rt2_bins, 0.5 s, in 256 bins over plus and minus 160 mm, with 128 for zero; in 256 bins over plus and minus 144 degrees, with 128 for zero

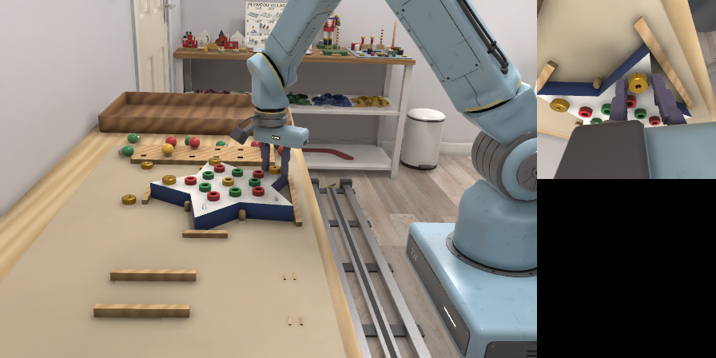R 458 -205 822, 0 -1 -100, -88 47 0, 31. Base. Camera 497 737 1181, -4 -92 -38, -100 3 3

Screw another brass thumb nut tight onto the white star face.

0 126 140 128 128 128 183 144 128 128 128
